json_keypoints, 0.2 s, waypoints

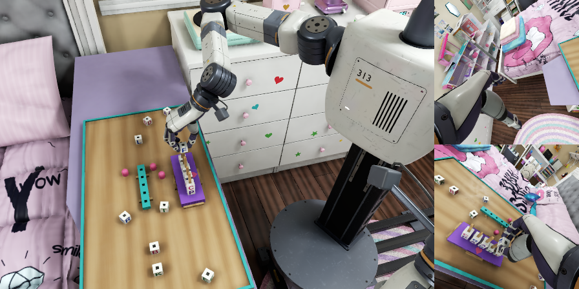R 442 -341 880, 2 -1 -100, 91 -41 2, 18, tips 15 29 124, 22 61 126, 4 62 125, -13 56 122, -28 58 109. L 575 244 1093, 0 0 -100, -100 0 0, 96, tips 15 12 123, 21 -106 124, 4 -106 125, -13 -107 122, -28 -104 102. Base. Camera 779 212 1546, -45 -53 -72, -77 64 1
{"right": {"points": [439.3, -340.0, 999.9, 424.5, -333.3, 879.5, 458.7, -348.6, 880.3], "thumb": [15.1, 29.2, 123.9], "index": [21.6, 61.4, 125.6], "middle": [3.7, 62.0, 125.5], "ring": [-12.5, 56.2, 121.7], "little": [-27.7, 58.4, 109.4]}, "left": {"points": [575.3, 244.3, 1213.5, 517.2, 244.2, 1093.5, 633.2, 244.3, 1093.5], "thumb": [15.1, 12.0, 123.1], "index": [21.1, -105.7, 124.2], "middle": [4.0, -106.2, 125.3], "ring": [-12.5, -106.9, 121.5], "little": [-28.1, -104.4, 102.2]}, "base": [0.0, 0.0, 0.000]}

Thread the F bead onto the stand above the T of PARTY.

{"right": {"points": [440.5, -341.0, 994.6, 432.6, -337.3, 874.4, 453.1, -346.7, 874.9], "thumb": [16.2, 40.5, 120.8], "index": [21.1, 53.5, 123.3], "middle": [3.9, 58.2, 124.1]}, "left": {"points": [575.3, 244.3, 1213.4, 517.3, 244.2, 1093.4, 633.3, 244.3, 1093.4]}}
